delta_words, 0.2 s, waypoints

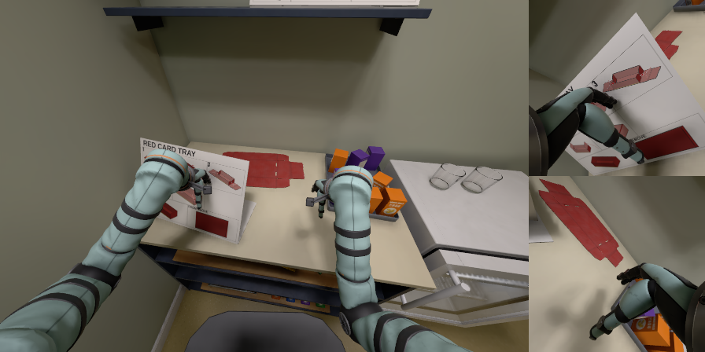R 170 452 343, 0 100 0, 2 0 100, 81, tips 13 -10 103, 18 89 104, 3 90 105. L -186 415 350, -1 100 0, -1 0 -100, 81, tips 13 10 103, 18 -89 104, 3 -90 105. Base. Head 1 42. Camera 610, 0 70 71, 100 0 0

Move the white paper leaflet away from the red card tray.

R right 0 L up 1 tipaway 0 B500500500
